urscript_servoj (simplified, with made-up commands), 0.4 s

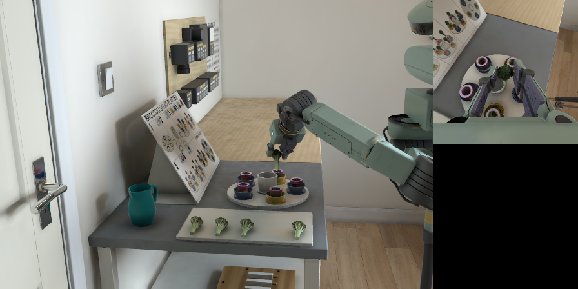R joints -84 95 63 127 48 65 27, 596 -51 134, 20 -71 -68, -96 -28 0, 31. Torso joints 534. Base. Camera 647 1368 545, 9 -96 -26, -100 -8 -3
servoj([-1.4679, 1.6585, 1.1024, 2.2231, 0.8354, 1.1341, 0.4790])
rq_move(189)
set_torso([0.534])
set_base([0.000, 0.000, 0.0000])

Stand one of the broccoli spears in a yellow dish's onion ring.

servoj([-1.4988, 1.5570, 1.2184, 2.4399, 1.0128, 0.7476, 0.3112])
rq_move(209)
